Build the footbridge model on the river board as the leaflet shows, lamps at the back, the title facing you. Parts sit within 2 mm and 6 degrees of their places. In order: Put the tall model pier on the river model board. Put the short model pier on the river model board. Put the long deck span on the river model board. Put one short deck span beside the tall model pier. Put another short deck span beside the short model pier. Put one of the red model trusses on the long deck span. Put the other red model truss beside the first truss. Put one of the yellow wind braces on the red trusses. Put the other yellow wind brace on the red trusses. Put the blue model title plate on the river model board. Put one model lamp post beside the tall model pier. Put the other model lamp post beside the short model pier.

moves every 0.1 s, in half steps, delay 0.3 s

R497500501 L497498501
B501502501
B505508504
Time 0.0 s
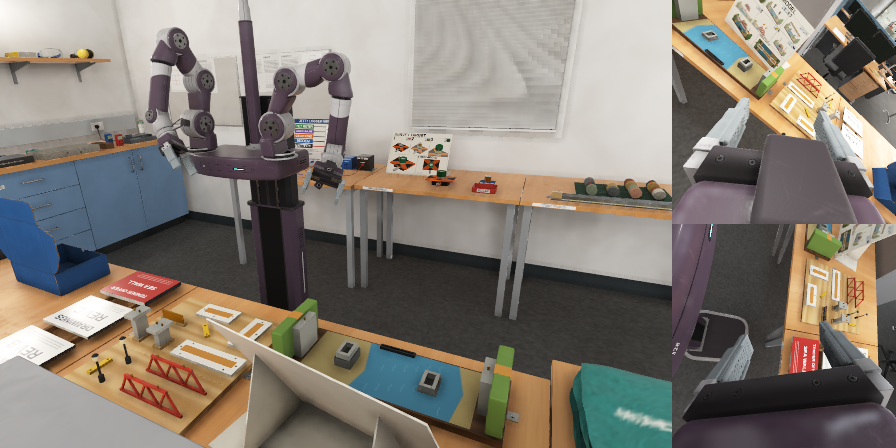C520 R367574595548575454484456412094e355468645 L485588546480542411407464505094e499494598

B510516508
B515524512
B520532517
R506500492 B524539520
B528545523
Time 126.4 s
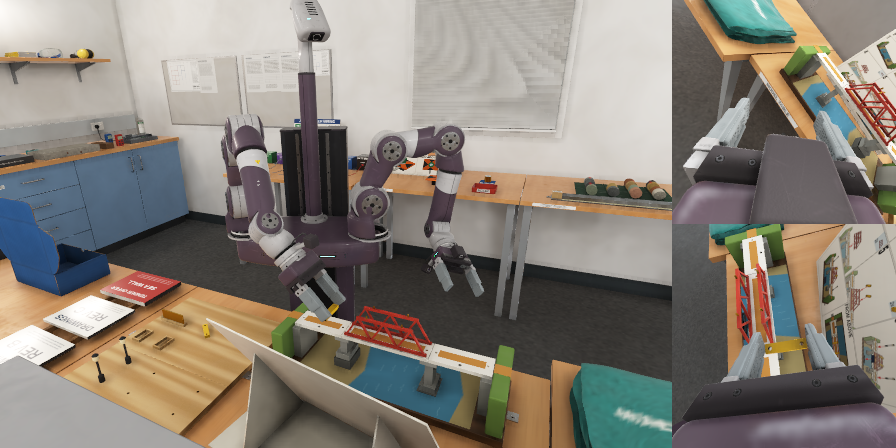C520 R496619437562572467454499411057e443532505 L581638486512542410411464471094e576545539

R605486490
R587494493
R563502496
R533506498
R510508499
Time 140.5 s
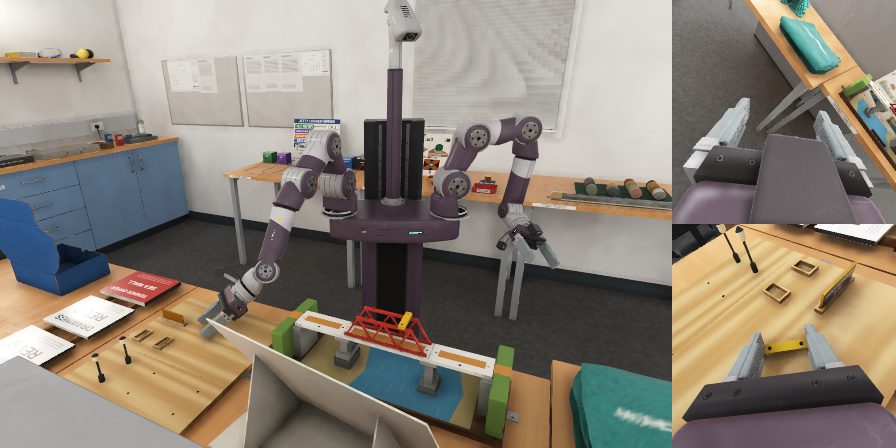C520 R403659483423555467461500592057e471574539 L652638524511542410411464472094e647545577

hold
R500480500
R502460494500498500500
R510442471500488500500
R520436441500478500500
R526432421500472500500
R530432412500468500500
R532432411500466500500
R534432412498464499500
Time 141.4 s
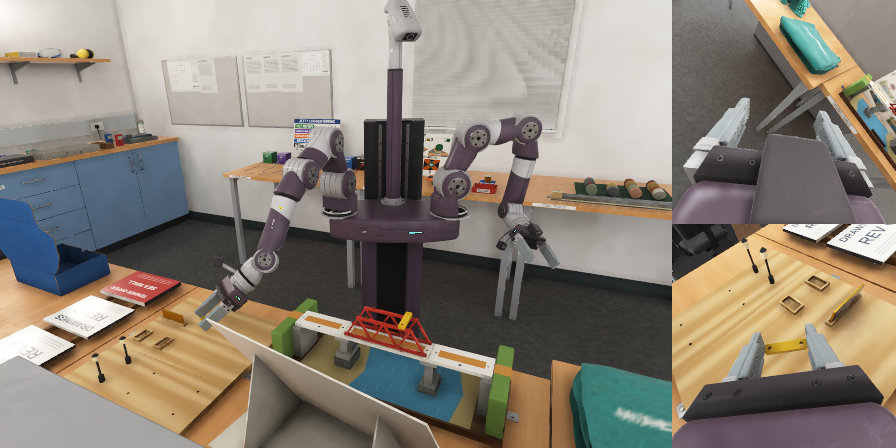C520 R405648476426555461453500588057e472566540 L652638524511542410411464472094e647545577

R537432412498462499500
R537434414500462500500
R541432417500462500500
R545432417499462497500
R547434421499462497500
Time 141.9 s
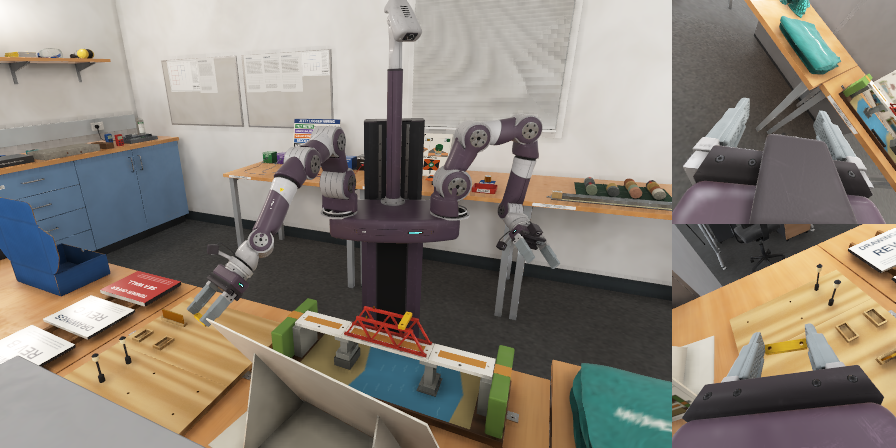C520 R414630452441555440428499570057e474558537 L652638524511542410411464472094e647545577

R549436429500460500500
R552438436500460500500
R555442443498460499500e498502489
R558442449498460499500e499510490
R560448456498460499500e499510487
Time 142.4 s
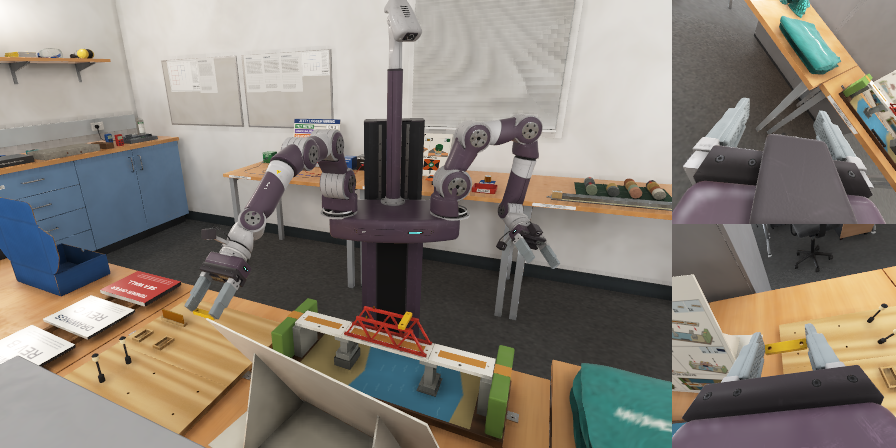C520 R426613431465556424409499541057e473550531 L652638524511542410411464472094e647545577

R564460465498460499500
R569480476500460500500
R569492486498462499500
R571504494499462497500
R575510502501460498500
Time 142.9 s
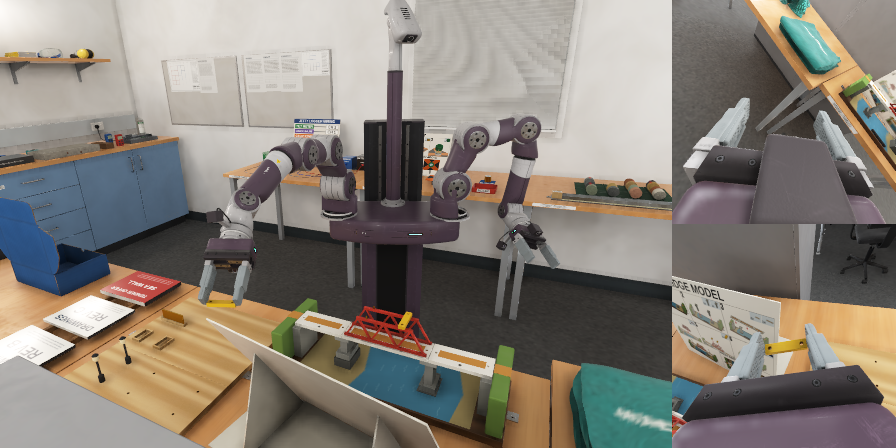C520 R442600418494556417400499506057e473551528 L652638524511542410411464472094e646545577

R578514509500460500500
R581516515498462499500
R584518522499462497500
R586518530501460498500
R587518536501460498500
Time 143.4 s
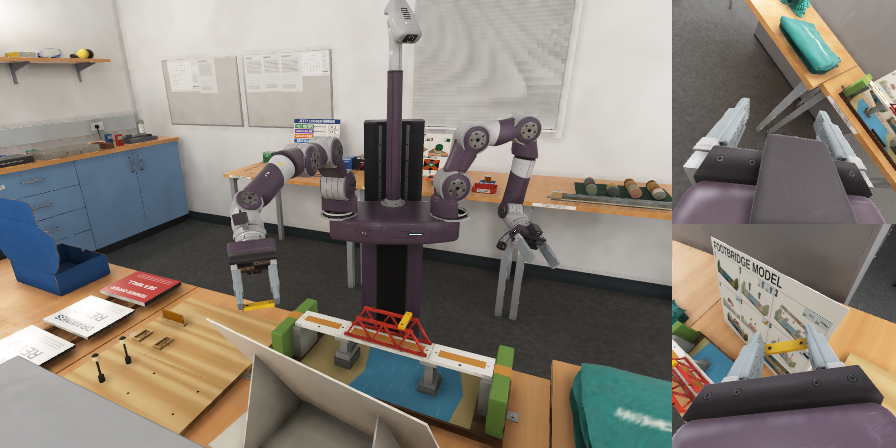C520 R462601416523556420404498471057e474555525 L652638524511542410411464472094e646545577

R588520541501460498500
R591522548501460498500
R592520554501460498500
R591520555501460498500
R591522558501460498500
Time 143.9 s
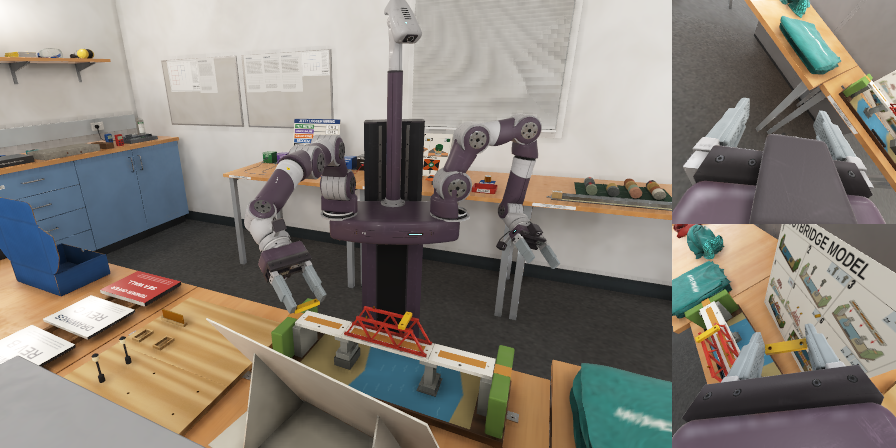C520 R486606424549556433420499440057e478556526 L652638524511542410411464472094e646545577

R587522557501462498500
R572522547503470499500
R552522537503478499500
R524520521500488500500
R506516509
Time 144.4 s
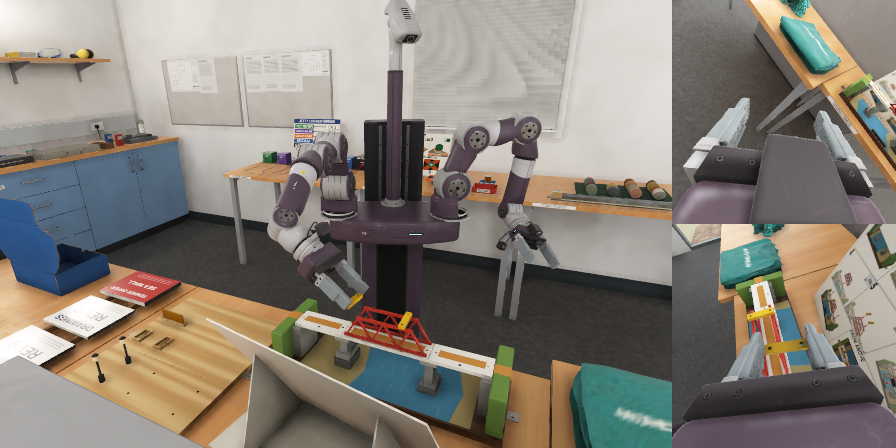C520 R510612437569556455446499416057e484555527 L652638524511542410411464472094e646545577

R499510502
R499506502
R499504502
Re501520503
hold
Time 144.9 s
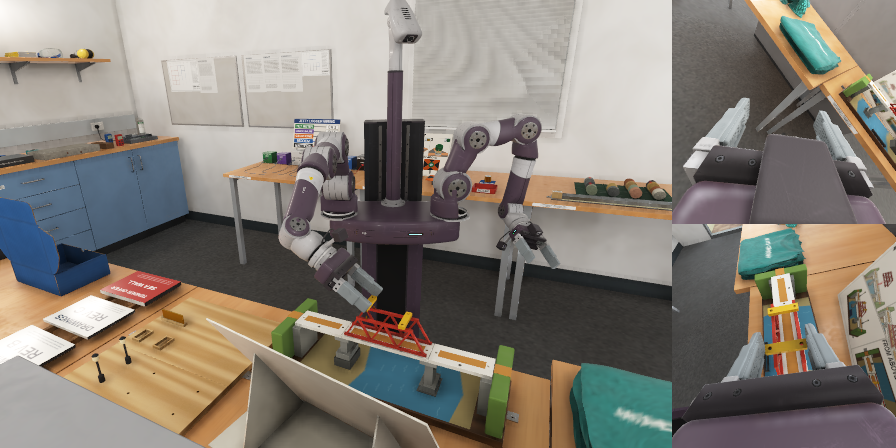C520 R517617442574556462455499411057e487557526 L652638524511542410411464472094e646545577

hold
R501500503
R502504501499500497500
R500506500e500514500 Le502500501
Re501512503 Le503500502
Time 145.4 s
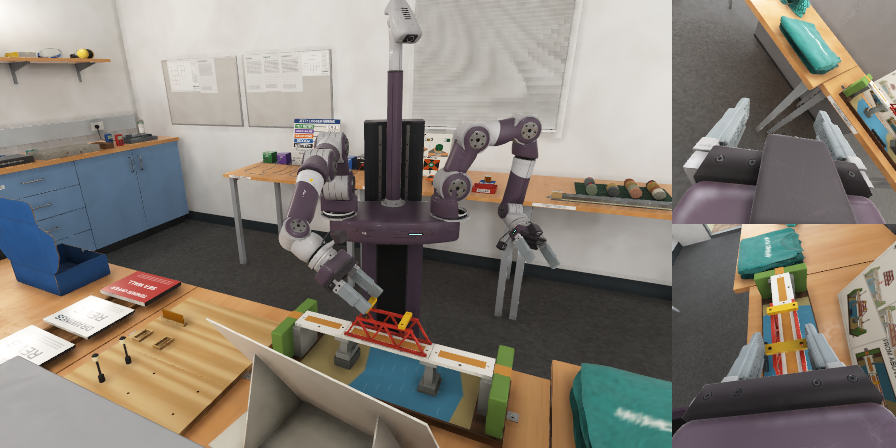C520 R517617442574556462455499411057e487558527 L652638524511542410411464472094e646545577

R499500502
hold
R499500502
hold
hold
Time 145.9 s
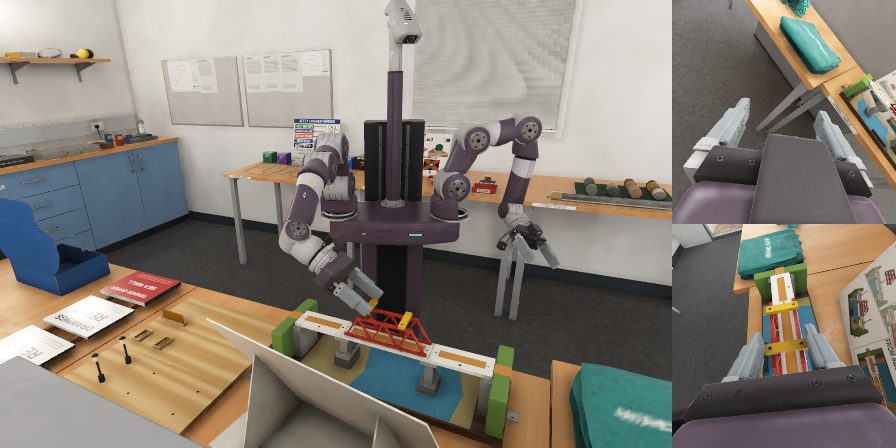C520 R518619442574555462455499411057e487560527 L652638524511542410411464472094e647545577

R499502502
R499504502499502502500
R499506502
R499508502
R499510502
R499510502
R499506502
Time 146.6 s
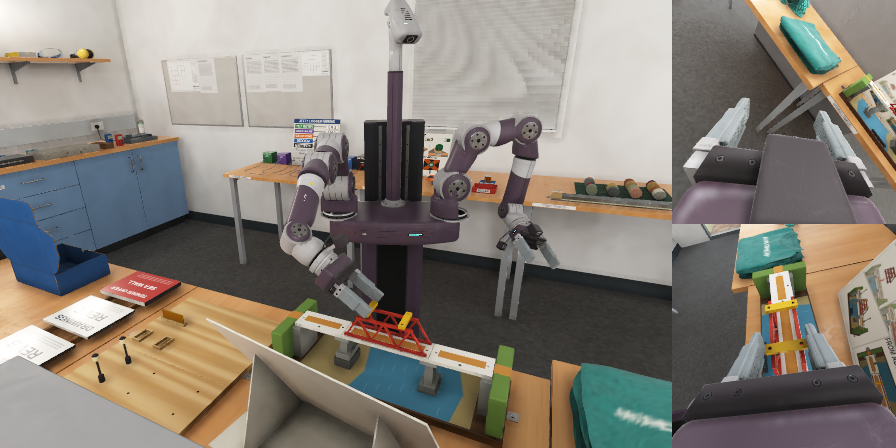C520 R518620442573556461454499411057e487561527 L652638524511542410411464472094e647545577

R499502502
hold
hold
R499498502
hold
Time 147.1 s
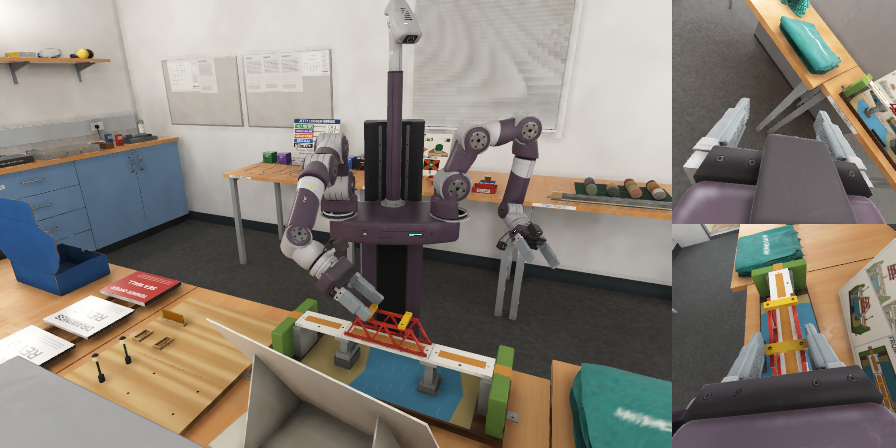C520 R518622442574556461454499411057e487562526 L652638524511542410411464472094e647545577

hold
hold
R499498502500500500514
hold
hold
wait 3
